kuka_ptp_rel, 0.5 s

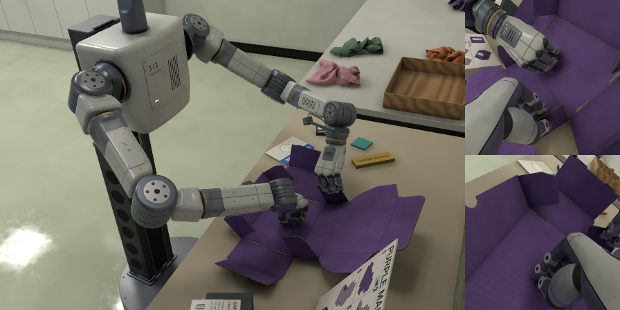R joints 60 25 -84 76 100 -54 -55, 511 -13 14, -8 1 -100, -6 100 1, 0, tips 14 46 114, 22 42 123, 4 43 122, -12 48 120, -28 53 109. L joints 48 24 -46 77 69 -80 -65, 594 117 77, 17 14 -97, 9 98 16, 0, tips 15 -41 123, 20 -53 125, 4 -51 123, -12 -49 120, -27 -51 109. Torso joints 720. Base. Camera 946 -925 964, -45 68 -57, 86 51 -7

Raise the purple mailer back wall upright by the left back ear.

R: PTP_REL {A1 0.27, A2 0.16, A3 0.08, A4 0.43, A5 -0.03, A6 -0.23, A7 0.43}
R: GRIP(4.6)
L: PTP_REL {A1 -5.88, A2 4.79, A3 -1.46, A4 10.46, A5 -0.78, A6 2.62, A7 4.74}
L: SET_ring({ring_x 0.5, ring_y -0.6, ring_z 1.1})
